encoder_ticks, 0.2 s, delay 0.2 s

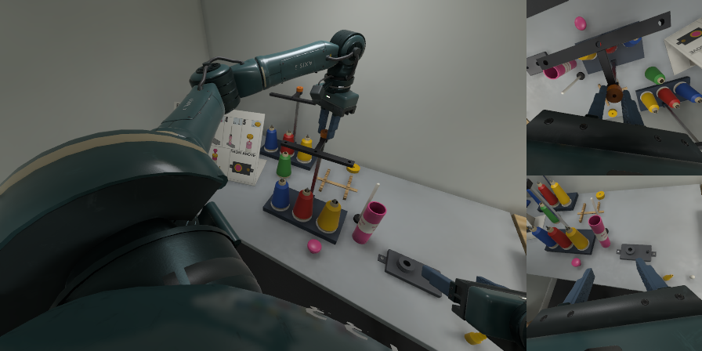R joints 43 31 -55 129 -144 80 33, 428 -12 258, 53 48 -70, 67 -75 0, 74. L joints 92 55 -81 75 -92 101 -165, 529 385 324, 0 0 -100, 10 99 0, 27. Torso joints 488. Base. Head 54 42. Camera 78 68 622, 43 60 -67, 81 -58 0
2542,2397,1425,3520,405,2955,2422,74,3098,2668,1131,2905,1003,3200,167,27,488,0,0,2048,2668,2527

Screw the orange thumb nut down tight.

2542,2397,1425,3519,404,2955,2422,74,3092,2667,1139,2902,999,3204,496,37,488,0,0,2048,2667,2527
